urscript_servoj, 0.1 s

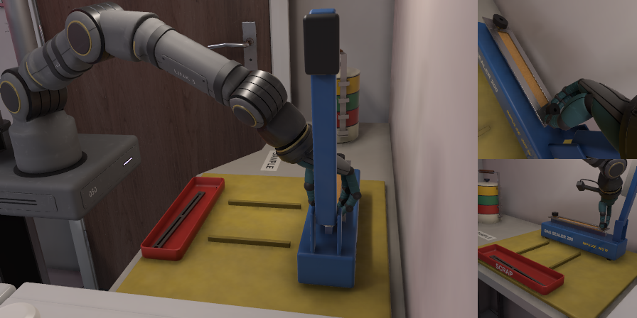R joints 21 55 3 57 29 42 -56, 658 -134 114, -1 0 -100, 95 32 -1, 21, tips 13 22 105, 18 55 105, 3 55 105. Torso joints 524. Base. Camera 716 -825 491, -26 89 -39, 97 25 -7
servoj([0.3705, 0.9624, 0.0544, 0.9909, 0.5132, 0.7383, -0.9829])
rq_move(190)
set_thumb([0.013, 0.022, 0.105])
set_index([0.018, 0.055, 0.105])
set_middle([0.003, 0.055, 0.105])
set_torso([0.524])
set_base([0.000, 0.000, 0.0000])

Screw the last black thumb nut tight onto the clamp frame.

servoj([0.0392, 0.8644, -0.3309, 1.2088, 0.4474, 0.4862, -0.2565])
rq_move(237)
set_thumb([0.013, 0.028, 0.103])
set_index([0.017, 0.052, 0.104])
set_middle([0.003, 0.053, 0.104])
set_base([0.000, 0.000, -0.0002])
